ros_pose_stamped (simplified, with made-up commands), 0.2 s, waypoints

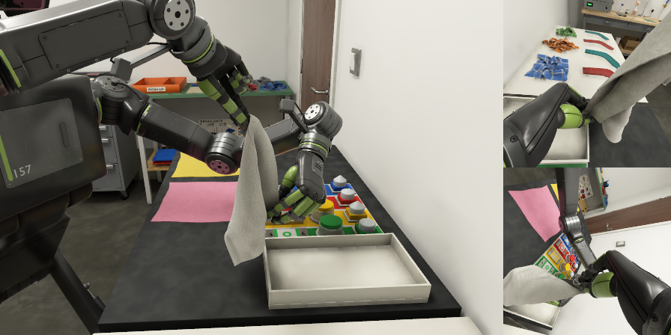R 478 148 339, 46 30 -84, -54 84 0, 0, tips 14 39 126, 25 49 125, 7 52 127, -10 41 60, -21 41 54. L 532 172 148, -51 -44 -74, -75 66 12, 0, tips 15 -39 126, 25 -50 126, 6 -52 127, -10 -40 66, -21 -39 59. Base. Camera 804 -361 494, -48 79 -38, 86 51 -2
right_pose: {position: {x: 0.4778, y: 0.1479, z: 0.3391}, orientation: {x: -0.268, y: 0.920, z: 0.081, w: 0.274}}
right_gripper: {position: 0.0000}
right_thumb: {thumb_x: 0.0141, thumb_y: 0.0385, thumb_z: 0.1258}
right_index: {index_x: 0.0245, index_y: 0.0494, index_z: 0.1253}
right_middle: {middle_x: 0.0072, middle_y: 0.0523, middle_z: 0.1268}
right_ring: {ring_x: -0.0102, ring_y: 0.0413, ring_z: 0.0597}
right_little: {little_x: -0.0212, little_y: 0.0406, little_z: 0.0542}
left_pose: {position: {x: 0.5319, y: 0.1721, z: 0.1485}, orientation: {x: 0.403, y: -0.840, z: 0.097, w: 0.349}}
left_gripper: {position: 0.0000}
left_thumb: {thumb_x: 0.0148, thumb_y: -0.0393, thumb_z: 0.1262}
left_index: {index_x: 0.0254, index_y: -0.0499, index_z: 0.1256}
left_middle: {middle_x: 0.0065, middle_y: -0.0515, middle_z: 0.1270}
left_ring: {ring_x: -0.0096, ring_y: -0.0404, ring_z: 0.0661}
left_little: {little_x: -0.0214, little_y: -0.0391, little_z: 0.0594}
base: {forward: 0.0000, left: 0.0000, turn_left: 0.000}

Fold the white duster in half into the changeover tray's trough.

right_pose: {position: {x: 0.4780, y: 0.1473, z: 0.3391}, orientation: {x: -0.269, y: 0.921, z: 0.079, w: 0.270}}
right_gripper: {position: 0.0001}
right_thumb: {thumb_x: 0.0149, thumb_y: 0.0488, thumb_z: 0.1227}
right_index: {index_x: 0.0226, index_y: 0.0443, index_z: 0.1233}
right_middle: {middle_x: 0.0065, middle_y: 0.0472, middle_z: 0.1244}
right_ring: {ring_x: -0.0104, ring_y: 0.0416, ring_z: 0.0591}
right_little: {little_x: -0.0208, little_y: 0.0407, little_z: 0.0543}
left_pose: {position: {x: 0.5316, y: 0.1726, z: 0.1485}, orientation: {x: 0.403, y: -0.840, z: 0.097, w: 0.349}}
left_thumb: {thumb_x: 0.0158, thumb_y: -0.0548, thumb_z: 0.1217}
left_index: {index_x: 0.0224, index_y: -0.0429, index_z: 0.1231}
left_middle: {middle_x: 0.0059, middle_y: -0.0426, middle_z: 0.1234}
left_ring: {ring_x: -0.0096, ring_y: -0.0404, ring_z: 0.0641}
left_little: {little_x: -0.0209, little_y: -0.0391, little_z: 0.0574}
base: {forward: 0.0006, left: 0.0002, turn_left: 0.000}
